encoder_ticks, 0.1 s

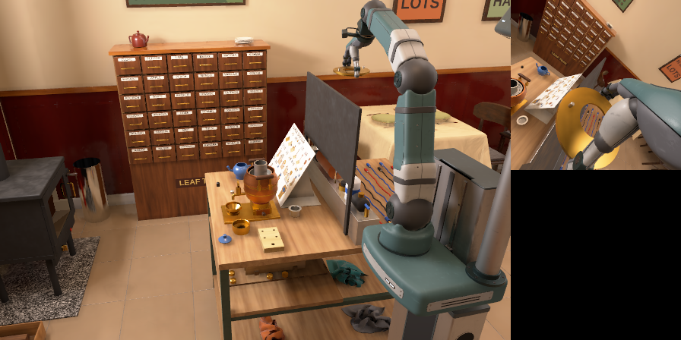R joints 98 7 67 67 1, 5 -528 663, 1 -2 -100, -15 -99 2, 96, tips 16 -21 118, 21 114 120, 4 114 120. Torso joints 703. Base. Camera 671 823 974, -20 -88 -43, -97 23 -1
3159,2131,2813,2814,2065,96,16,-21,118,21,114,120,4,114,120,703,0,0,2048

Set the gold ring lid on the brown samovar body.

3159,2131,2812,2815,2064,96,15,-4,123,21,99,124,4,112,120,703,64,0,2045
